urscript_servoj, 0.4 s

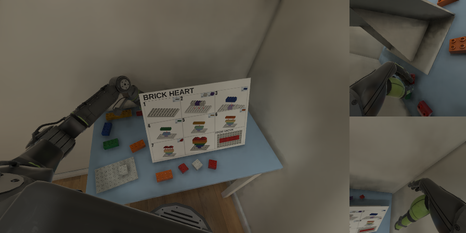R joints 109 17 -59 65 -117 104 -140, 583 -111 550, 0 0 -100, 100 0 0, 96, tips 15 -12 123, 21 106 124, 4 106 125, -13 107 122, -28 104 102. L joints 34 38 -34 76 75 -70 -83, 525 254 38, 26 9 -96, -3 100 9, 5, tips 15 -37 125, 24 -57 125, 6 -57 126, -10 -40 66, -21 -39 60. Torso joints 472. Base. Camera 94 18 652, 58 15 -80, 25 -97 0
servoj([1.8946, 0.2929, -1.0313, 1.1295, -2.0502, 1.8162, -2.4504]) # right
rq_move(0) # right
set_thumb([0.015, -0.012, 0.123]) # right
set_index([0.021, 0.106, 0.124]) # right
set_middle([0.004, 0.106, 0.125]) # right
set_ring([-0.013, 0.107, 0.122]) # right
set_little([-0.028, 0.104, 0.102]) # right
servoj([0.5958, 0.6639, -0.5874, 1.3244, 1.3173, -1.2150, -1.4481]) # left
rq_move(243) # left
set_thumb([0.015, -0.037, 0.125]) # left
set_index([0.024, -0.057, 0.125]) # left
set_middle([0.006, -0.057, 0.126]) # left
set_ring([-0.010, -0.040, 0.066]) # left
set_little([-0.021, -0.039, 0.060]) # left
set_torso([0.472])
set_base([0.000, 0.000, 0.0000])

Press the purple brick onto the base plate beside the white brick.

servoj([1.8950, 0.2938, -1.0309, 1.1324, -2.0499, 1.8178, -2.4490]) # right
servoj([0.5275, 0.7498, -0.5402, 1.3619, 1.3755, -1.2169, -1.5038]) # left
set_index([0.024, -0.057, 0.126]) # left
set_base([0.000, 0.000, -0.0002])
